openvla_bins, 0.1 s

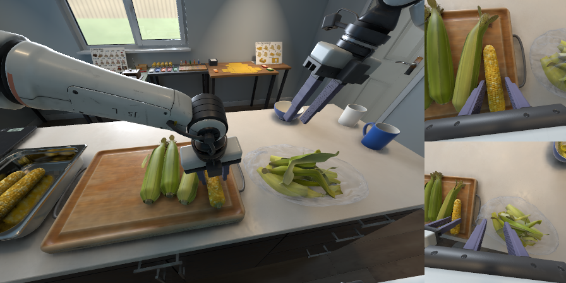R 235 -67 407, -22 66 72, 97 6 24, 44. L 5 110 448, 6 57 82, 98 -20 7, 51. Base. Head -12 41. Camera 453, 0 -75 -66

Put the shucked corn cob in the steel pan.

128 128 128 128 128 128 88 128 132 131 128 128 128 103 128 128 128 128 128
